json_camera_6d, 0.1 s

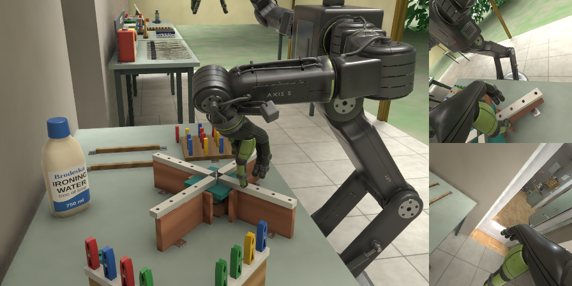R -16 -502 1454, 0 93 37, -100 3 -7, 96, tips 15 -12 123, 21 106 124, 4 106 125, -13 107 122, -28 104 102. L 75 67 777, 2 94 35, -61 29 -74, 39, tips 15 -20 125, 23 -74 125, 6 -74 125, -10 -41 65, -22 -40 57. Base. Camera 464, 0 -93 -38
{"right": {"position": [-0.016, -0.502, 1.454], "rotation": [0.078, 0.373, -0.924, -0.997, 0.033, -0.071], "gripper": 0.096, "thumb": [0.015, -0.012, 0.123], "index": [0.021, 0.106, 0.124], "middle": [0.004, 0.106, 0.125], "ring": [-0.013, 0.107, 0.122], "little": [-0.028, 0.104, 0.102]}, "left": {"position": [0.075, 0.067, 0.777], "rotation": [0.791, 0.200, -0.578, -0.611, 0.286, -0.738], "gripper": 0.039, "thumb": [0.015, -0.020, 0.125], "index": [0.023, -0.074, 0.125], "middle": [0.006, -0.074, 0.125], "ring": [-0.010, -0.041, 0.065], "little": [-0.022, -0.040, 0.057]}, "base": [0.000, 0.000, 0.000]}

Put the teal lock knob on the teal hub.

{"right": {"position": [-0.016, -0.502, 1.454], "rotation": [0.078, 0.373, -0.925, -0.997, 0.033, -0.071], "gripper": 0.096, "thumb": [0.015, -0.012, 0.123], "index": [0.021, 0.106, 0.124], "middle": [0.004, 0.106, 0.125], "ring": [-0.013, 0.107, 0.122], "little": [-0.028, 0.104, 0.102]}, "left": {"position": [0.075, 0.060, 0.775], "rotation": [0.791, 0.198, -0.578, -0.611, 0.287, -0.738], "gripper": 0.042, "thumb": [0.015, -0.019, 0.125], "index": [0.023, -0.075, 0.125], "middle": [0.006, -0.075, 0.125], "ring": [-0.010, -0.041, 0.066], "little": [-0.021, -0.040, 0.059]}, "base": [0.000, 0.000, 0.000]}
